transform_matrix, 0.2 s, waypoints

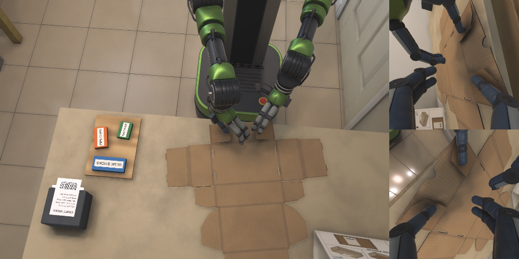R 613 -49 48, 31 42 -86, 51 69 52, 65, tips 0 -42 145, 12 41 146, -12 41 146. L 587 34 58, 79 -43 -45, -39 22 -89, 64, tips 0 40 146, 12 -41 146, -12 -41 146. Base. Camera 1063 -115 1193, -37 -5 -93, -10 99 -2
right matrix: -0.803 0.512 0.307 0.613 0.597 0.687 0.415 -0.049 0.002 0.516 -0.856 0.048; gripper: 0.065; thumb: 0.000 -0.042 0.145; index: 0.012 0.041 0.146; middle: -0.012 0.041 0.146
left matrix: -0.477 -0.394 0.785 0.587 -0.879 0.216 -0.426 0.034 -0.002 -0.893 -0.450 0.058; gripper: 0.064; thumb: 0.000 0.040 0.146; index: 0.012 -0.041 0.146; middle: -0.012 -0.041 0.146
base: 0.000 0.000 0.000

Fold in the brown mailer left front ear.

right matrix: -0.804 0.500 0.323 0.612 0.595 0.676 0.434 -0.051 -0.001 0.541 -0.841 0.037; gripper: 0.092; thumb: 0.000 -0.069 0.143; index: 0.012 0.042 0.147; middle: -0.012 0.042 0.147
left matrix: -0.491 -0.394 0.777 0.588 -0.871 0.223 -0.438 0.036 0.000 -0.892 -0.453 0.080; gripper: 0.066; thumb: 0.000 0.043 0.145; index: 0.012 -0.040 0.146; middle: -0.012 -0.040 0.146
